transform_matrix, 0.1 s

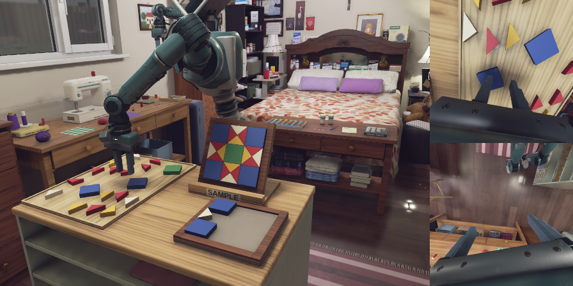R 343 -330 380, 0 0 -100, 0 100 0, 110. L 243 532 65, 0 0 -100, 93 -37 0, 37. Base. Camera -173 1464 461, 13 -94 -31, -99 -13 -3
right matrix: -1.000 0.000 0.001 0.343 0.000 1.000 0.000 -0.330 -0.001 0.000 -1.000 0.380; gripper: 0.110
left matrix: 0.374 0.927 -0.003 0.243 0.927 -0.374 0.003 0.532 0.002 -0.004 -1.000 0.065; gripper: 0.037
base: 0.000 0.000 0.000

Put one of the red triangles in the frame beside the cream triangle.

right matrix: -1.000 0.000 0.000 0.343 0.000 1.000 0.000 -0.330 0.000 0.000 -1.000 0.380
left matrix: 0.381 0.925 -0.005 0.289 0.925 -0.381 0.001 0.500 -0.001 -0.005 -1.000 0.065
